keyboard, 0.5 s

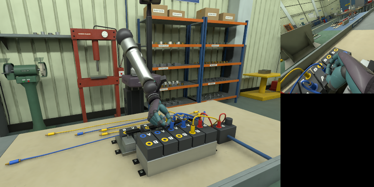R 114 271 532, 63 59 -51, -64 1 -77, 0, tips 18 45 103, 19 54 106, 7 44 65, -10 42 58, -22 41 53. Base. Camera 1212, -1 25 97, 100 3 0

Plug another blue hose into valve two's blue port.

> d1 r5 z10 thumb 0 -14 0 index -2 11 -1 middle 0 -1 -1 B 0 0 0.1
